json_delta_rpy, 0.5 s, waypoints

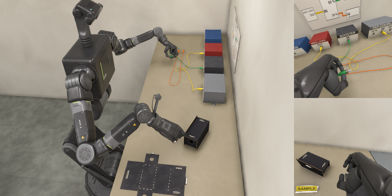R 469 -287 174, 15 40 -91, 94 -34 0, 12, tips 17 28 106, 18 66 107, 6 44 74, -10 40 66, -22 39 60. L 357 576 66, 3 -39 -92, -98 -18 5, 2, tips 18 -34 106, 19 -56 108, 7 -45 63, -10 -42 56, -22 -42 51. Base. Camera 559 -1169 1112, -18 76 -63, 98 18 -7

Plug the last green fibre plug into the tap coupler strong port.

{"right": {"position": {"x": 0.3, "y": -0.7, "z": -0.3}, "rotation": {"roll": 0.1, "pitch": 0.1, "yaw": 0.0}, "thumb": {"thumb_x": -0.1, "thumb_y": -0.1, "thumb_z": 0.0}, "index": {"index_x": 0.0, "index_y": 0.0, "index_z": -0.2}, "middle": {"middle_x": 0.0, "middle_y": 0.0, "middle_z": 0.1}, "ring": {"ring_x": -0.1, "ring_y": -0.3, "ring_z": 0.0}, "little": {"little_x": 0.9, "little_y": -0.1, "little_z": -0.3}}, "left": {"position": {"x": 35.1, "y": -64.3, "z": 28.6}, "rotation": {"roll": -0.4, "pitch": 2.1, "yaw": 24.7}, "grip": 0.00, "thumb": {"thumb_x": 1.6, "thumb_y": -14.1, "thumb_z": -8.1}, "index": {"index_x": 2.2, "index_y": 13.4, "index_z": -8.2}, "middle": {"middle_x": 0.0, "middle_y": 0.0, "middle_z": -0.1}, "ring": {"ring_x": -0.4, "ring_y": -0.3, "ring_z": -0.3}, "little": {"little_x": 0.3, "little_y": 0.0, "little_z": -0.1}}, "base": {"forward": 0.0, "left": -0.1, "turn_left": 0.0}}
